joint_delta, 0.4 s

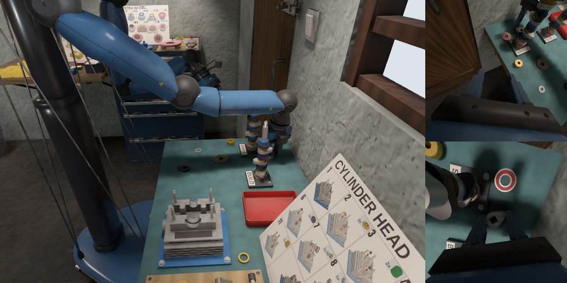R joints -9 43 43 10 -89 73, 645 -91 24, -8 16 -98, 90 44 0, 43. L joints 0 -11 129 21 -81 151, 471 135 126, 56 -36 -74, -54 -84 0, 50. Torso joints 717. Base. Camera 440 -887 589, -1 84 -54, 100 0 -2

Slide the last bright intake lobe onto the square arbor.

R514447751509398594490 B500500500
